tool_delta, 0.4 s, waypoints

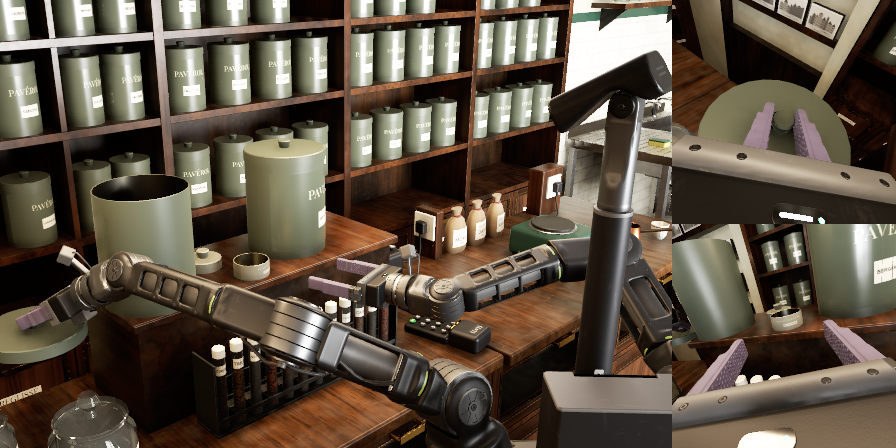R -17 603 1398, -86 0 51, 51 0 86, 102. L -576 620 1231, -84 47 28, 32 0 95, 28. Camera 907, 0 33 94, 100 0 0

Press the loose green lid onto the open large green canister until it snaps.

R500500500 L613473384508500496472
